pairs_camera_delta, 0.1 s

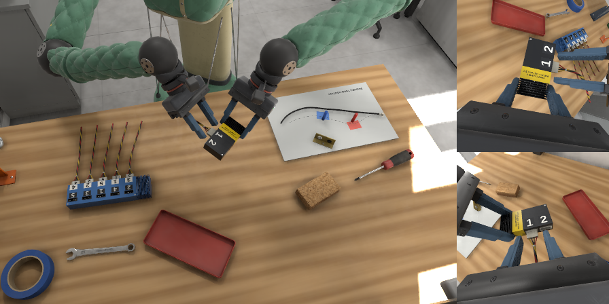R -54 -62 840, 50 74 44, -56 67 -49, 41. L 16 -66 860, -48 72 50, -80 -60 8, 55. Camera 860, 2 -51 -86

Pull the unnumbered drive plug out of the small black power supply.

R: position x=+0 y=+2 z=+1 rotation rx=-0.1 ry=+0.1 rz=+0.0 | L: position x=+0 y=-1 z=+0 rotation rx=-0.1 ry=-0.1 rz=+0.1 grip=-10
